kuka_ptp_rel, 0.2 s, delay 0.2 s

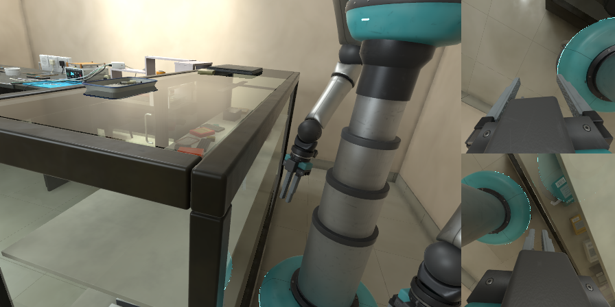R joints -47 9 -6 86 -4 -29 4, 14 -207 611, 17 -3 -98, 17 -98 6, 14. L joints -18 9 -10 42 1 -15 0, 80 236 517, 16 5 -99, -20 -98 -8, 78. Torso joints 340. Camera 546 327 1048, -46 -80 -38, -88 47 8

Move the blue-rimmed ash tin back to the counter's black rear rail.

R: PTP_REL {A1 -0.19, A2 0.10, A3 -0.02, A4 0.29, A5 0.03, A6 -0.10, A7 0.06}
L: PTP_REL {A1 0.05, A2 0.03, A3 -0.10, A4 -0.05, A5 -0.06, A6 0.00, A7 0.15}
SET_torso({t1 17.9})
